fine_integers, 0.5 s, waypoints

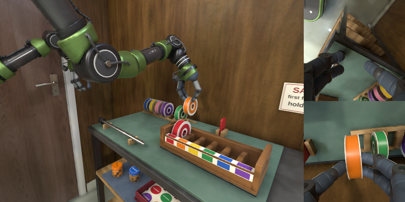R 644 -448 1010, 25 -8 -97, 31 95 0, 18, tips 0 -18 145, 12 17 147, -12 17 147. L 486 31 1043, 14 -24 -96, 97 21 9, 30, tips 0 24 146, 12 -23 147, -12 -23 147. Base. Camera -22 -604 1155, 86 45 -24, 46 -89 1
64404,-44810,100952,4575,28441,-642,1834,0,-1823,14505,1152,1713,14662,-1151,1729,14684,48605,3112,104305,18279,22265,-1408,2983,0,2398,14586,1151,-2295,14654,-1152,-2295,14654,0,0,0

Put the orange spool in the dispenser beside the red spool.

49726,-49111,106853,4625,28929,-515,377,0,-996,14206,1152,918,14387,-1152,934,14408,48575,3097,104322,18274,22259,-1398,3016,0,2425,14592,1152,-2316,14693,-1152,-2316,14693,2,16,3
